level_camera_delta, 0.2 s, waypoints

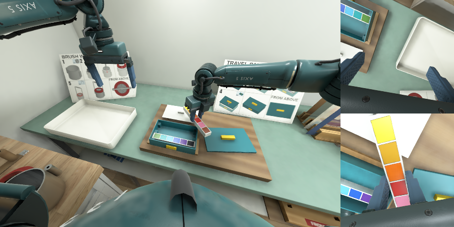R 119 372 368, 0 100 3, 92 -1 40, 29. L -186 192 358, 0 100 0, -100 0 8, 110. Base. Camera 480, 0 68 73, 100 0 0

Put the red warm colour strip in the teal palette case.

R464500487501460500490 L500500500 B500500500
